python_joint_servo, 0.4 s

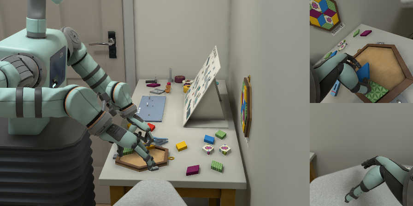R joints -43 92 46 117 89 -52 81, 421 -463 203, 22 36 -91, 85 -53 0, 81, tips 13 -10 103, 18 89 104, 3 90 105. L joints 41 15 -54 118 59 -128 120, 373 -30 31, -14 -16 -98, -99 2 14, 20, tips 14 -16 91, 14 -61 92, 5 -38 53. Torso joints 246. Base. Camera 562 -1456 705, -9 94 -34, 100 8 -2
right.servo_j([-0.752, 1.599, 0.798, 2.050, 1.552, -0.910, 1.406])
right.gripper.move(0.081)
right.move_thumb(0.013, -0.010, 0.103)
right.move_index(0.018, 0.089, 0.104)
right.move_middle(0.003, 0.090, 0.105)
left.servo_j([0.710, 0.268, -0.937, 2.057, 1.027, -2.234, 2.089])
left.gripper.move(0.020)
left.move_thumb(0.014, -0.016, 0.091)
left.move_index(0.014, -0.061, 0.092)
left.move_middle(0.005, -0.038, 0.053)
torso.move(0.246)
base.move(0.000, 0.000, 0.000)

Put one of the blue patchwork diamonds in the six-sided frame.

left.servo_j([0.691, 0.295, -0.964, 2.057, 0.947, -2.135, 2.062])
left.gripper.move(0.005)
left.move_thumb(0.014, -0.020, 0.090)
left.move_index(0.015, -0.055, 0.090)
left.move_middle(0.005, -0.037, 0.053)
